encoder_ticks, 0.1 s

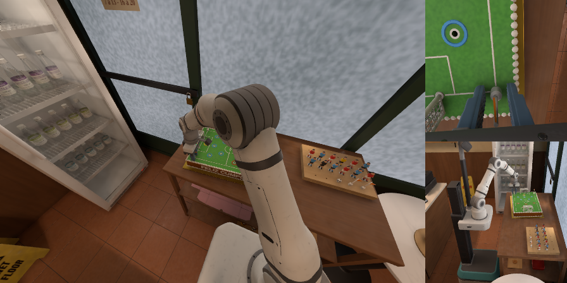R joints -54 35 98 0 47 138, 390 449 77, 0 -1 -100, -99 -10 0, 26. Torso joints 527. Base. Camera -2 181 679, 64 26 -72, 38 -92 0
1436,2445,3161,2043,2588,3620,26,527,0,0,2048

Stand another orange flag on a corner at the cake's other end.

1436,2417,3150,2042,2626,3620,26,527,0,0,2048
